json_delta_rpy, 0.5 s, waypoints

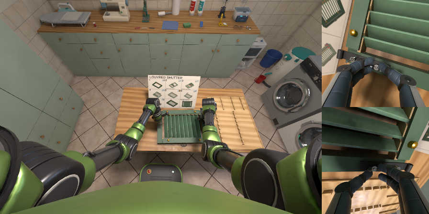R 521 -356 68, 26 -13 -96, 93 29 21, 11, tips 0 -15 145, 12 13 146, -12 13 146. L 511 13 68, 24 -15 -96, -96 -20 -20, 12, tips 0 15 146, 12 -13 147, -12 -14 147. Base. Camera 100 0 998, 49 1 -87, 2 -100 0

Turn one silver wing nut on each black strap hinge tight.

{"right": {"position": {"x": -5.1, "y": 2.2, "z": 0.5}, "rotation": {"roll": 0.0, "pitch": 0.6, "yaw": -74.7}, "thumb": {"thumb_x": 0.0, "thumb_y": 0.4, "thumb_z": 0.4}, "index": {"index_x": 0.0, "index_y": 0.5, "index_z": -0.1}, "middle": {"middle_x": 0.0, "middle_y": -0.5, "middle_z": 0.1}}, "left": {"position": {"x": -4.3, "y": 2.2, "z": 0.0}, "rotation": {"roll": 0.0, "pitch": 0.4, "yaw": -66.0}, "thumb": {"thumb_x": 0.0, "thumb_y": -0.1, "thumb_z": 0.2}, "index": {"index_x": 0.0, "index_y": 0.2, "index_z": 0.2}, "middle": {"middle_x": 0.0, "middle_y": 0.4, "middle_z": 0.2}}, "base": {"forward": 0.0, "left": -0.9, "turn_left": 0.0}}
